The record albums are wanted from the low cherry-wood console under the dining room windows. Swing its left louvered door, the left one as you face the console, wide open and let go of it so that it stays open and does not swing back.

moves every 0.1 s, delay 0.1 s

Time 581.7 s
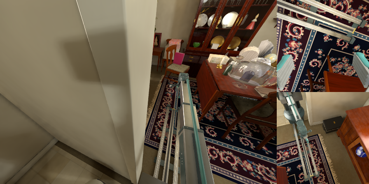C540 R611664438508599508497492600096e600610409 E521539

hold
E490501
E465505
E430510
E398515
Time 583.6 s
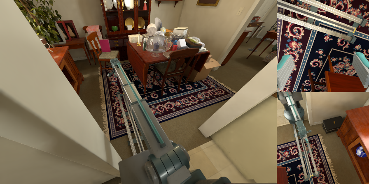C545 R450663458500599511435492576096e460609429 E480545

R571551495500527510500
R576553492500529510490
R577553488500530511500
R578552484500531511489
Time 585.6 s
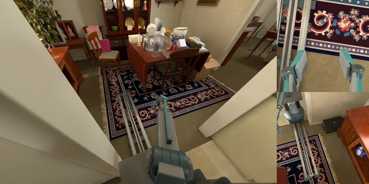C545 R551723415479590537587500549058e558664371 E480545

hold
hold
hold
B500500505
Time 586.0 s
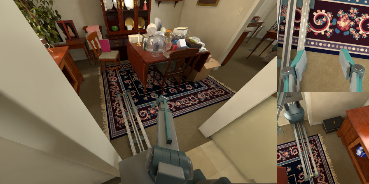C546 R552724415479590537588500548058e558664370 E480545

B500500515
B500500527
B500500538
B500500548
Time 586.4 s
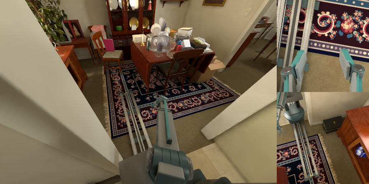C546 R551724415479590537588500548058e560664370 E480545

B500500557
B500500565
B500500571
B500500576
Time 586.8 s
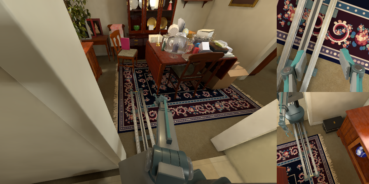C546 R551724415480591537588500548058e561664370 E480545

B500500581
B500500583
B500500584
B500500583
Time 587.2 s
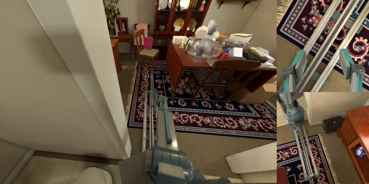C546 R551724415480591537588500548058e561664370 E480545

B500500581
B500500576
B500500571
B500500564
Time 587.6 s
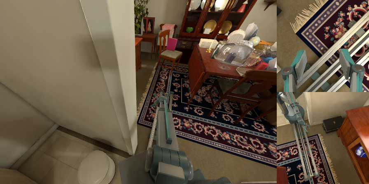C546 R551724415480591537588500548058e561664370 E480545

B500500556
B500500547
B500500537
B500500526
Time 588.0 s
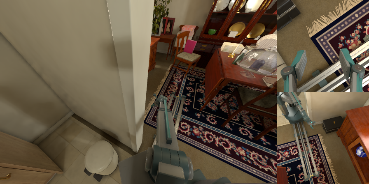C546 R551724415480591537588500548058e560664370 E480545

B500500515
B501499506
B504495503
B509489506
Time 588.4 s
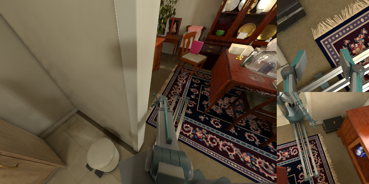C545 R552724415480591537588500548058e558664370 E480545

B514483512
B519477517
B523470521
B527464524
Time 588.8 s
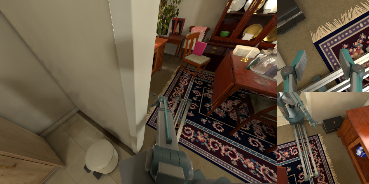C545 R552724415480590537588500548058e558664369 E480545

B530459528
B533454531
B535449534
B536444536
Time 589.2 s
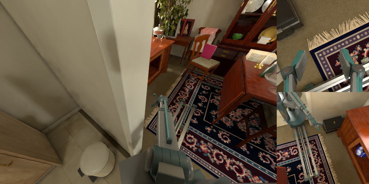C545 R551724415480590537588500548058e557664368 E480545

B537440537
B537437538
B535434540
B534433541
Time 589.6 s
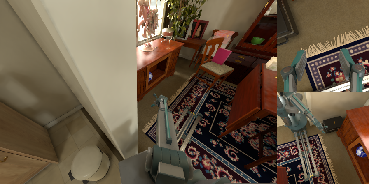C546 R552724415480591537588500548058e557664367 E480545

B532432540
B529432539
B527434538
B524436537
